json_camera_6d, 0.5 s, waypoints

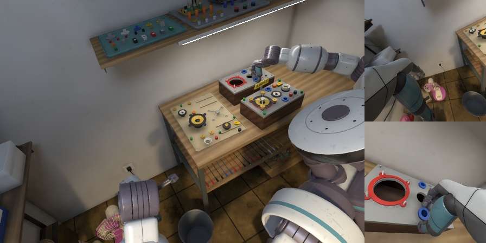R 491 -287 1362, 16 68 72, -8 -71 70, 41, tips 21 26 153, 33 88 155, 9 88 154. L -128 271 695, 16 71 69, 69 43 -59, 119, tips 21 14 152, 30 -130 154, 6 -130 154. Base. Camera 944, -16 -71 -69
{"right": {"position": [0.491, -0.287, 1.362], "rotation": [-0.984, 0.169, 0.055, -0.083, -0.712, 0.697], "gripper": 0.041, "thumb": [0.021, 0.026, 0.153], "index": [0.033, 0.088, 0.155], "middle": [0.009, 0.088, 0.154]}, "left": {"position": [-0.128, 0.271, 0.695], "rotation": [0.711, -0.566, 0.418, 0.686, 0.425, -0.591], "gripper": 0.119, "thumb": [0.021, 0.014, 0.152], "index": [0.030, -0.130, 0.154], "middle": [0.006, -0.130, 0.154]}, "base": [0.000, 0.000, 0.000]}

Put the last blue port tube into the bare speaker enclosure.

{"right": {"position": [0.492, -0.286, 1.363], "rotation": [-0.984, 0.171, 0.056, -0.085, -0.714, 0.695], "gripper": 0.045, "thumb": [0.022, 0.025, 0.153], "index": [0.034, 0.092, 0.155], "middle": [0.009, 0.091, 0.154]}, "left": {"position": [-0.128, 0.271, 0.695], "rotation": [0.711, -0.566, 0.418, 0.686, 0.425, -0.591], "gripper": 0.119, "thumb": [0.021, 0.014, 0.152], "index": [0.030, -0.130, 0.154], "middle": [0.006, -0.130, 0.154]}, "base": [0.000, 0.000, 0.000]}
